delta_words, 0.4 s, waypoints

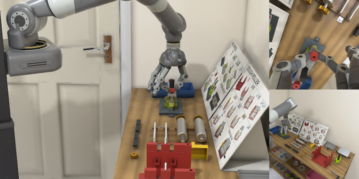R 163 625 1871, 0 100 0, -93 0 -36, 20, tips 0 -23 175, 30 97 176, 0 21 178, -30 94 176. Base. Camera 1551, 0 32 95, 100 0 0

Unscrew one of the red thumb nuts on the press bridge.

R up 2 cw 5 open 4t500498500i500500500m500503500r500501500 B500500500
